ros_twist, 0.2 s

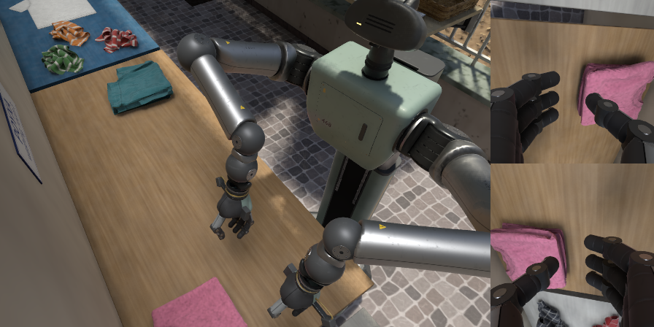R 534 -37 1043, 27 6 -96, -96 13 -26, 28, tips 0 -24 145, 23 22 147, 0 22 147, -23 22 146. L 565 209 1042, 24 -12 -96, 96 -13 26, 28, tips 0 24 145, 23 -22 147, 0 -22 146, -23 -22 146. Base. Camera 800 345 1898, -42 -48 -77, -75 66 -1

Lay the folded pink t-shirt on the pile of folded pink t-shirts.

right_twist: {linear: {x: -0.010, y: -0.009, z: 0.005}, angular: {x: -0.02, y: 0.02, z: 0.02}}
right_gripper: {position: 0.028}
right_thumb: {thumb_x: 0.000, thumb_y: -0.005, thumb_z: 0.000}
right_index: {index_x: 0.000, index_y: 0.005, index_z: 0.000}
right_middle: {middle_x: 0.000, middle_y: 0.005, middle_z: 0.000}
right_ring: {ring_x: 0.000, ring_y: 0.005, ring_z: 0.000}
left_twist: {linear: {x: -0.009, y: 0.000, z: 0.008}, angular: {x: 0.00, y: 0.00, z: 0.00}}
left_gripper: {position: 0.029}
left_thumb: {thumb_x: 0.000, thumb_y: 0.005, thumb_z: 0.000}
left_index: {index_x: 0.000, index_y: 0.000, index_z: 0.000}
left_middle: {middle_x: 0.000, middle_y: 0.000, middle_z: 0.000}
left_ring: {ring_x: 0.000, ring_y: 0.000, ring_z: 0.000}
cmd_vel: {linear: {x: 0.000, y: 0.000}, angular: {z: 0.00}}
